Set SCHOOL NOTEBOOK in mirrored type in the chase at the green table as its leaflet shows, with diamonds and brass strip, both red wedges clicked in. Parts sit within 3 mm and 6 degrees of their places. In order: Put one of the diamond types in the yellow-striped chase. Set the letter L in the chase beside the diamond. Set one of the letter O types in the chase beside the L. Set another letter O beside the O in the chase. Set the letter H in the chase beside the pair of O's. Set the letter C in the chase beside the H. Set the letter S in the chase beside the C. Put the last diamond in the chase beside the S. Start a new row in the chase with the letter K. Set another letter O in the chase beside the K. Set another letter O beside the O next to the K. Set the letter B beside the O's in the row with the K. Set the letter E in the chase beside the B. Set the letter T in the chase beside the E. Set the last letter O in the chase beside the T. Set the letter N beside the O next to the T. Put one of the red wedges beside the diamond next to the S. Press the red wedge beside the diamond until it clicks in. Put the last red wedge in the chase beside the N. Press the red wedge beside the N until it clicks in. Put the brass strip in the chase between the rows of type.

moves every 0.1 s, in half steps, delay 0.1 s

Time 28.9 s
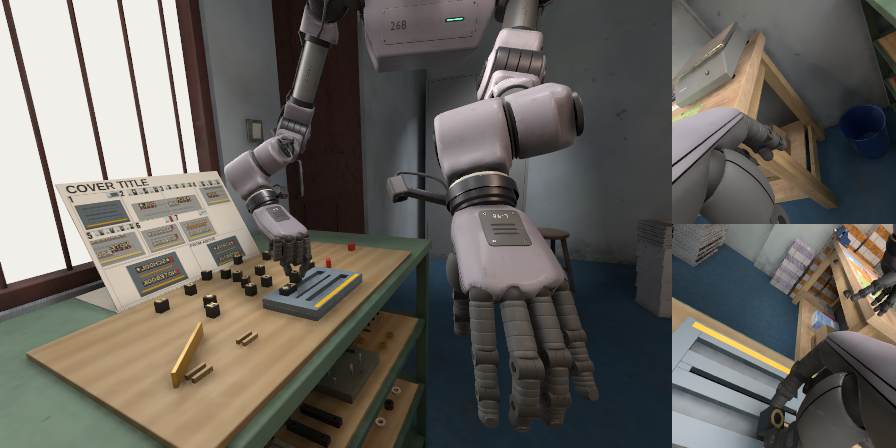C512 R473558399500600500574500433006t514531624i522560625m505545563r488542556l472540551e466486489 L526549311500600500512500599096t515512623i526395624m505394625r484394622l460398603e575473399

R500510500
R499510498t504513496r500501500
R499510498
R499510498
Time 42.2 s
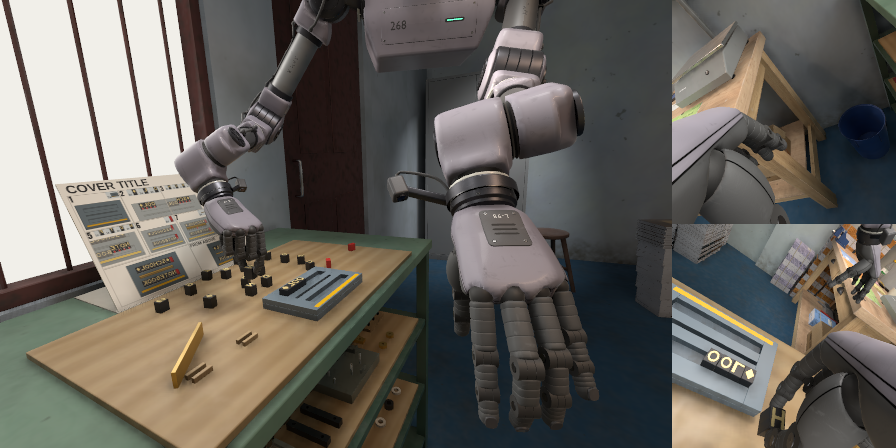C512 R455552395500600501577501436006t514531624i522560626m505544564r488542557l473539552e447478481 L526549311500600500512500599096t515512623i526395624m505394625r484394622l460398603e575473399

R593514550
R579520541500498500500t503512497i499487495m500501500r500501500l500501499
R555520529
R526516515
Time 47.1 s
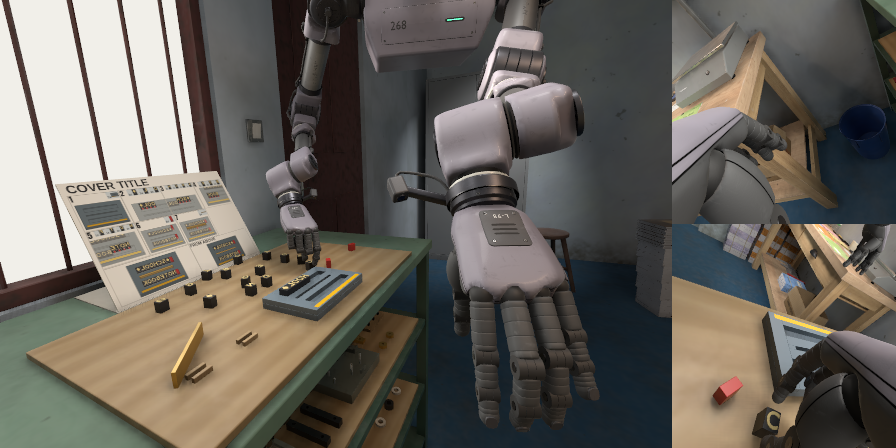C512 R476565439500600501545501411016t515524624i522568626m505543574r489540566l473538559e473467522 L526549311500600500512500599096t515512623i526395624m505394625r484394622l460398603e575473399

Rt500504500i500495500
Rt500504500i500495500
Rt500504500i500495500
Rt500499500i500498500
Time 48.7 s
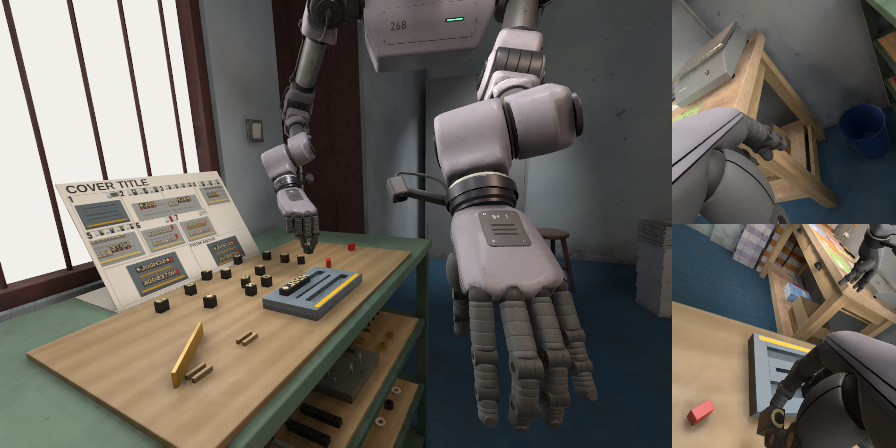C512 R476553432500600500553500415005t514531624i522560625m505543566r488541558l473539553e466464521 L526549312500600500512500599096t515512623i526395624m505394625r484394622l460398603e575473399

R507512410502464499500m500501498r500501499l500501498
R505520421502466499500
R503518448500478500500
R503514475500490500500
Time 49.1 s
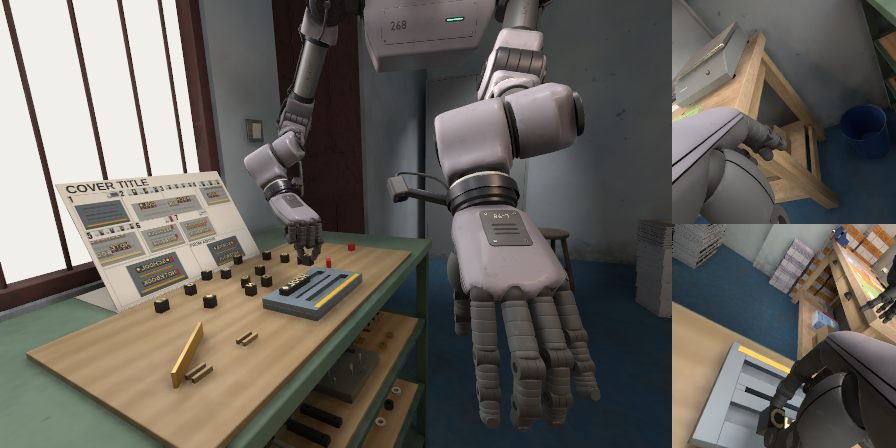C512 R478555413500600501575500434006t514531624i522560625m505544563r488542556l472540551e466480502 L527549311500600500512500599096t515512623i526395624m505394625r484394622l460398603e575473399

R501508492500496500500
R500502497
hold
hold
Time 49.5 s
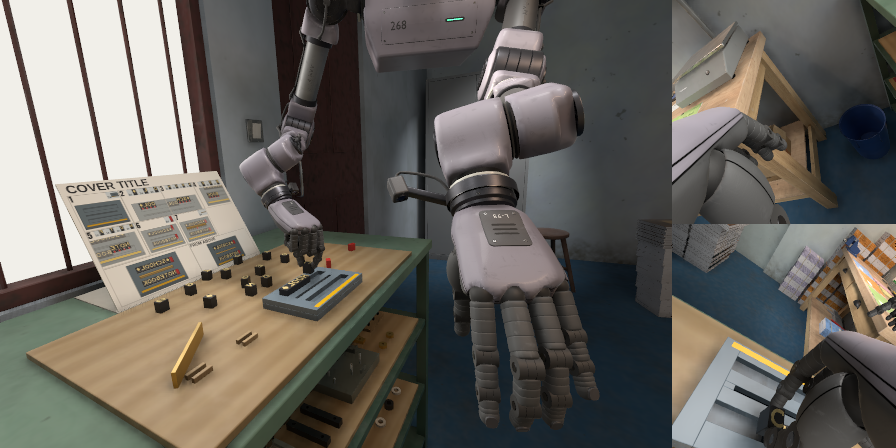C512 R478557410500600500578500437006t514531624i522560625m505544563r488542556l472540551e468483498 L526549311500600500512500599096t515512623i526395624m505394625r484394622l460398603e575473399

hold
R500504500500504500500
R500510500500510500500
R500512500500510500500
R500510500
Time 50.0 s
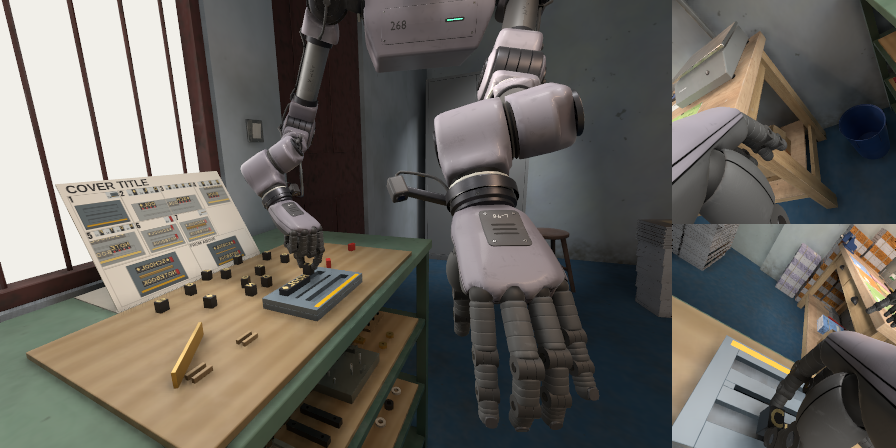C512 R478558410500600500575500434006t514531624i522560625m505544563r488542556l472540551e469483498 L526549311500600500512500599096t515512623i526395624m505394625r484394622l460398603e575473399

R500510500
R502510499
R502510499
R499510498
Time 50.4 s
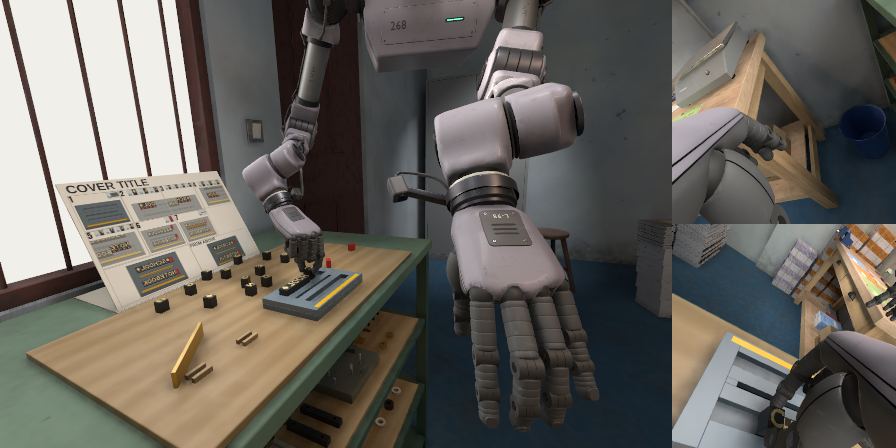C512 R478561410500600501574500433006t514531624i522560625m505544563r488542556l472540551e471484498 L526549311500600500512500599096t515512623i526395624m505394625r484394622l460398603e575473399

R498510497
R498510497
R498506497
hold
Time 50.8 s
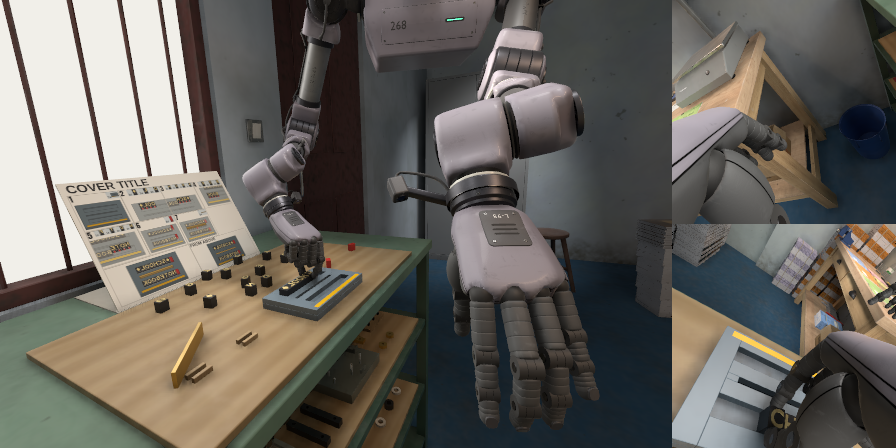C512 R478563409500600500574500433006t515531624i522560625m505544563r488542556l472540551e472485497 L526549311500600500512500599096t515512623i526395624m505394625r484394622l460398603e575473399

R500500500
hold
Rt502511497i499490496r500501499l500501500
Rt501504499i500496499
R500502500t500499500i500501500r500499500l500499500
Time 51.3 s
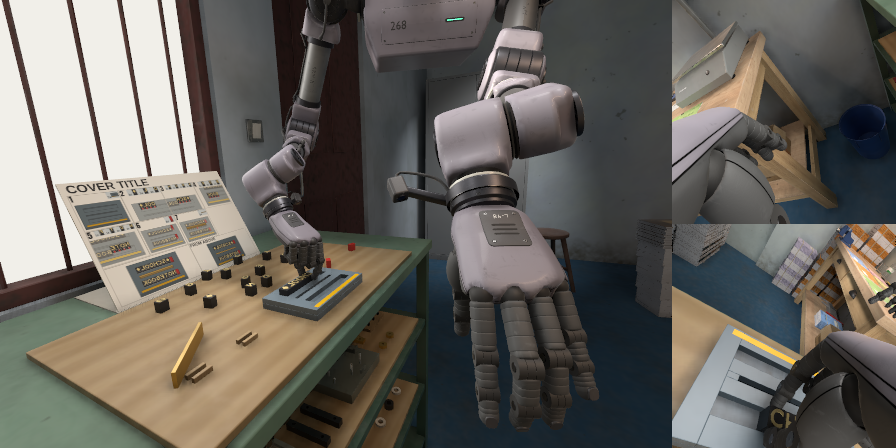C512 R478563409500600500574500433006t515531624i522560625m505544563r488543556l472540551e472485497 L526549311500600500512500599096t515512623i526395624m505394625r484394622l460398603e575473399

Rr500499501l500499500
Rt500499500i500501500
Ri500501500
R500498500t500498500i500502500
R500490500t501494500i501507500m500500502r500499502l500500502
R500478500m500499506r500499505l500499504
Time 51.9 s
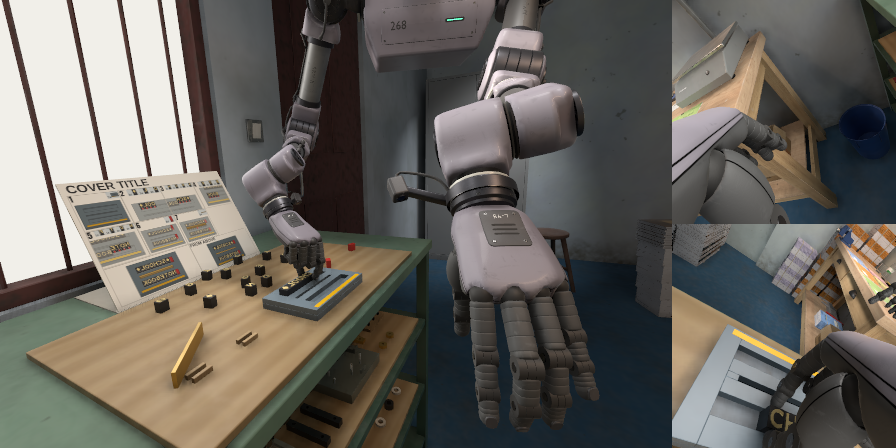C512 R478563409500600500574500433011t515528624i522563625m505544563r488542557l472539551e472485496 L526549311500600500512500599096t515512623i526395624m505394625r484394622l460398603e575473399

R497466500t500497500m500498507r500499505l500499504
R492456499500504500500i500501500m500499507r500499506l500499505
R470462493500518500500m500500505r500499505l500499505
R442472486500532500500
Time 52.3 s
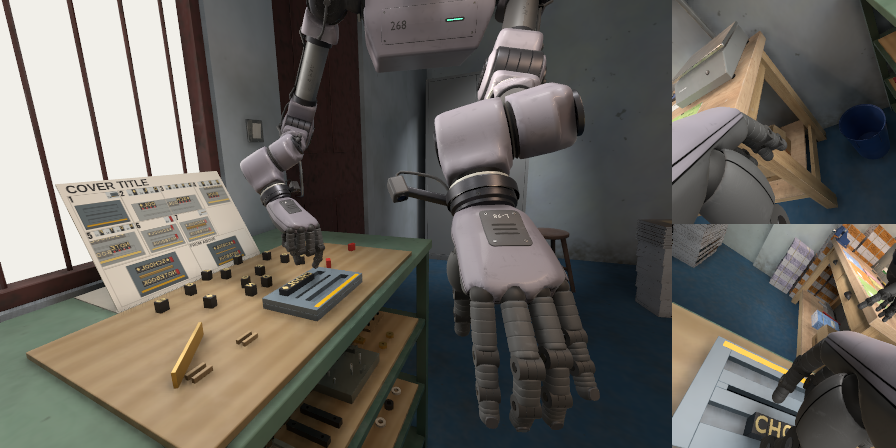C512 R477555409500600501572500431017t515524624i522569625m505543572r489540563l473538556e468482499 L527549311500600500512500599096t515512623i526395624m505394625r484394622l460398603e575473399

R414484480500546500500m500501502
R395494477500558500500
R383500475498566501500
R383500475498566501500
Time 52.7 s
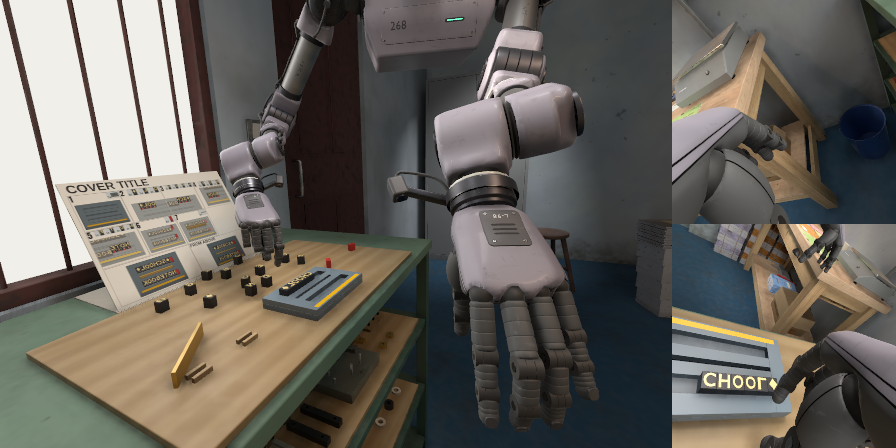C512 R457552404500600501541501409017t515524624i522568625m505544574r489540566l473538559e454474500 L526549311500600500512500599096t515512623i526395624m505394625r484394622l460398603e575473399

R383500475498566501500
R382502474498566501500
R382504474500568503500
R385508474500566503500
